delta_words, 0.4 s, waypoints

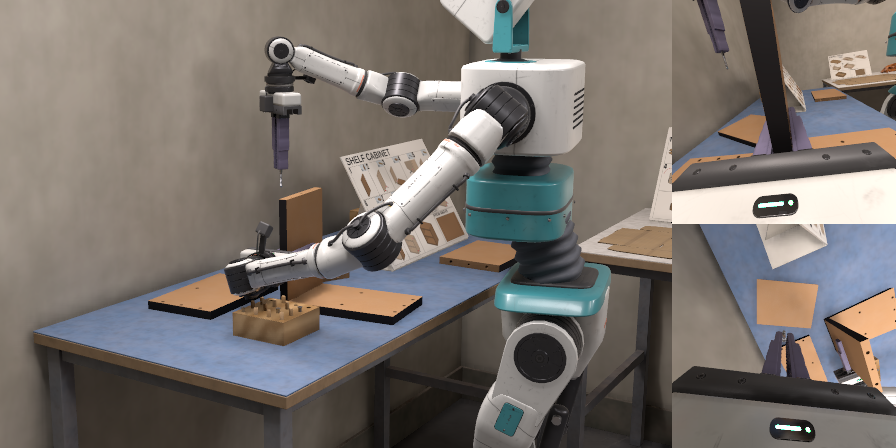R -127 341 2276, 0 100 0, 48 0 -88, 8. L -66 496 2081, 44 0 90, 90 0 -44, 18. Base. Camera 605, 0 21 98, 100 0 0

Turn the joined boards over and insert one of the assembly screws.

R close 8 L right 5 up 46 near 1 tipaway 3 tipleft 6 close 18 B500500500
